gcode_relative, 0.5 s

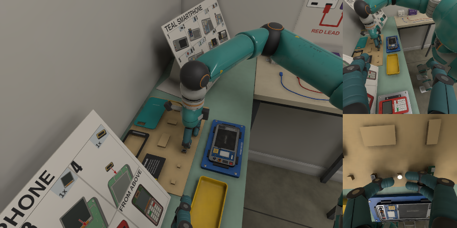R 512 -204 12, 0 0 -100, -2 -100 0, 21, tips 0 -19 129, 12 18 131, -12 18 131. L 387 122 217, -12 -85 -51, -97 20 -11, 126, tips 0 75 145, 12 -74 147, -12 -74 147. Camera 430 236 536, 23 -69 -68, -95 -30 -2

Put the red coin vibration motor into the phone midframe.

T1 G91 G1 X6.2 Y-1.7 Z1.1
